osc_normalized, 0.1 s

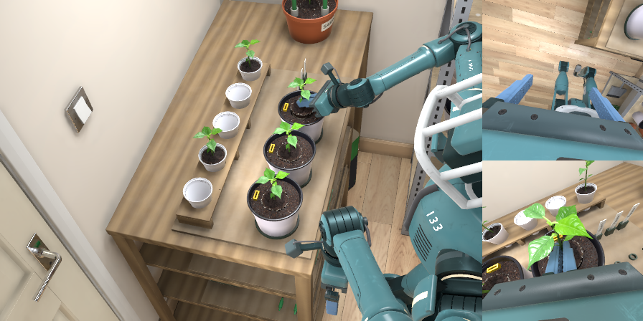R 488 -426 991, 81 -23 -54, -28 -96 -1, 5. L 280 178 1125, 0 0 -100, -1 -100 0, 110. Base. Camera 227 649 2111, 26 -57 -78, -95 -29 -11

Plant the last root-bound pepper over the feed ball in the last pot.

[0.001, -0.001, -0.032, 0.000, 0.000, 0.000, 0.88, 0.000, 0.000, 0.000, 0.000, 0.000, 0.000, -1.00, 0.000, 0.000, 0.000]
